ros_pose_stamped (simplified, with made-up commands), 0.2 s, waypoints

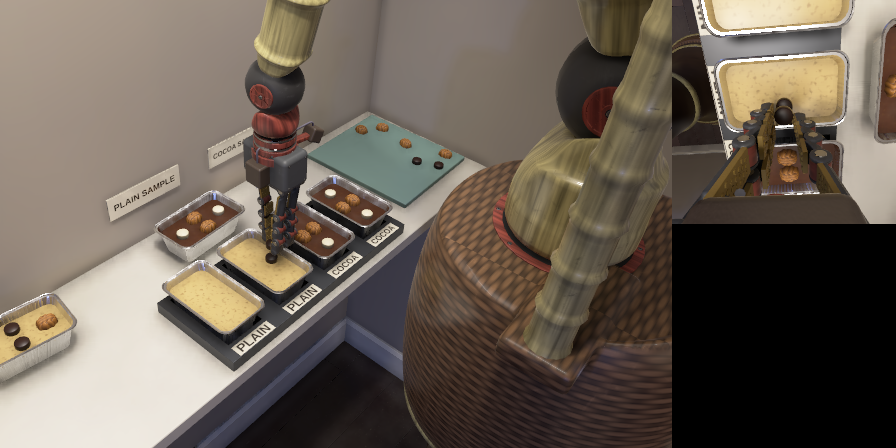R 451 79 95, 1 -2 -100, 100 -3 1, 21. Base. Camera -101 669 796, 45 -62 -64, -77 -63 7
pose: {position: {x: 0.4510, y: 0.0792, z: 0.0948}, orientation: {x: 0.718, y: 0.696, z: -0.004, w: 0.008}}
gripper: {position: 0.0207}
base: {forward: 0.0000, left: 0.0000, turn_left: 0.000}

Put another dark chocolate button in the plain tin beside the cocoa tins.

pose: {position: {x: 0.4520, y: 0.1156, z: 0.0917}, orientation: {x: 0.709, y: 0.705, z: 0.003, w: 0.002}}
gripper: {position: 0.0185}
base: {forward: 0.0001, left: -0.0002, turn_left: 0.000}
